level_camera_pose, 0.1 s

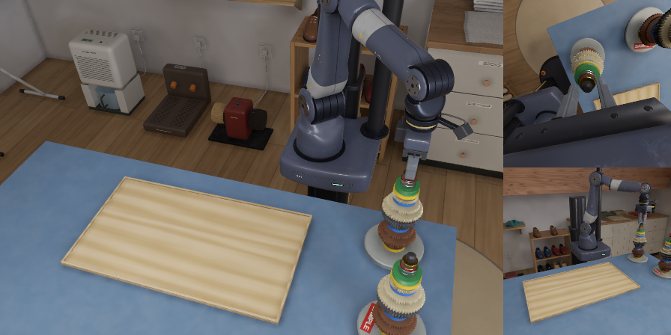R 310 730 766, 1 100 -1, -35 0 -94, 34. Base. Camera 1017, -4 68 73, 100 6 0
R577683441501600499465500406034 B500500500

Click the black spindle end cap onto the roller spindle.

R577676443501600499465500406034
